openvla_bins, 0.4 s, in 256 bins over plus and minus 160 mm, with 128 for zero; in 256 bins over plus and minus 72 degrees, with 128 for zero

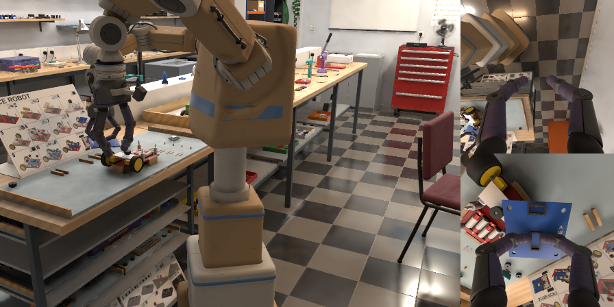R -465 -44 1597, -2 95 32, -93 10 -36, 12, tips 0 -17 130, 0 12 131. L -243 -13 929, -1 95 32, -48 28 -84, 31, tips 0 24 146, 0 -23 147. Base. Camera 588, 2 -95 -32

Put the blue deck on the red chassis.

128 128 128 128 128 128 0 128 128 128 128 128 128 128 128 128 128 128 128 62 128 128 128 128 128 128 127 130 116
